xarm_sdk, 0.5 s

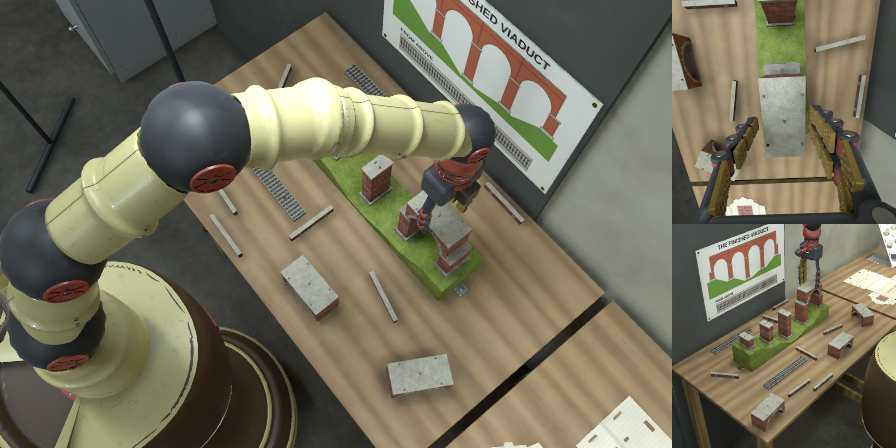R 639 -171 220, 0 0 -100, 100 -1 0, 68. Base. Camera 223 -429 1298, 22 31 -93, 78 -63 -3
arm.set_servo_cartesian([638.9, -170.6, 219.5, -180.0, 0.0, 89.2])
arm.set_gripper_position(436)
base.move(0.0, 0.0, 0.0)

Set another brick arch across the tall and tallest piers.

arm.set_servo_cartesian([602.7, -203.7, 264.4, -180.1, 0.0, 100.5])
arm.set_gripper_position(456)
base.move(0.1, 0.2, 0.0)
